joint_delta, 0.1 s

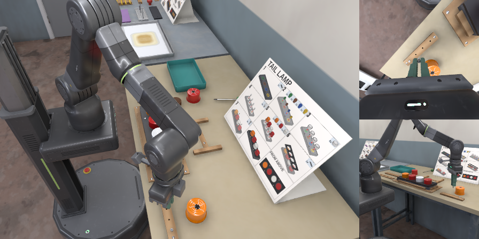R joints 59 44 71 0 65 -19, 299 -523 88, 0 0 -100, 64 77 0, 8. Torso joints 446. Base. Camera 236 -891 760, 18 70 -69, 97 -25 0

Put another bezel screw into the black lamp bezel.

R471447554500500438492 B500500500
